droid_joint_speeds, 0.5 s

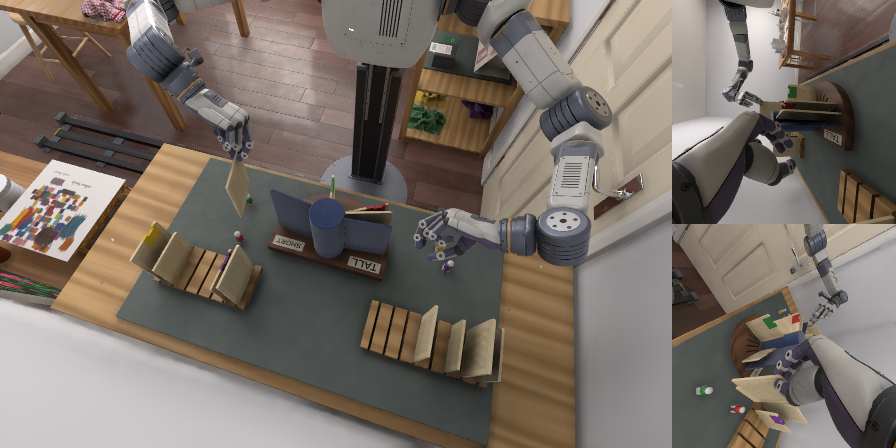R joints 79 63 -70 106 113 -63 -69, 531 -207 1115, 39 10 -92, -16 99 4, 0, tips 15 38 123, 24 53 125, 7 54 125, -10 43 56, -22 42 51. L joints 66 47 -55 67 128 -83 -127, 625 230 1074, 46 -53 -71, 62 76 -17, 16, tips 15 -31 124, 24 -62 125, 7 -63 125, -10 -41 66, -21 -39 59. Torso joints 755. Base. Camera 910 128 1678, -43 -13 -89, -27 96 -1

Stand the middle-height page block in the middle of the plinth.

[0.00, 0.08, -0.04, 0.71, -0.19, 0.21, 0.43, 1.00, 0.000, 0.000, 0.000, 0.000, 0.000, 0.000, 0.000, 0.000, 0.000, 0.000, 0.000, 0.000, 0.000, 0.000, 0.000, 0.25, -0.10, -0.22, -0.26, -0.26, 0.18, 0.58, 0.83, 0.000, 0.000, 0.000, 0.000, 0.000, 0.000, 0.000, 0.000, 0.000, 0.000, 0.000, 0.000, 0.000, 0.000, 0.000, 0.001, 0.000, 0.000, 0.000]
